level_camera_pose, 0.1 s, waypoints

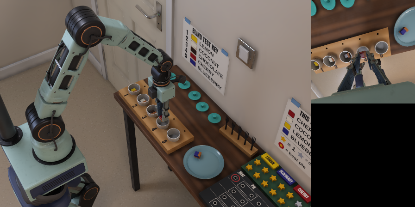R 2 1247 1077, 1 100 0, 54 -1 -84, 24. Base. Camera 2164, -1 74 67, 100 2 0
R501812519501600500554499416024 B500500500

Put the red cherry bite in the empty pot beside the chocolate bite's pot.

R501817519501600500553499415024 B501500500
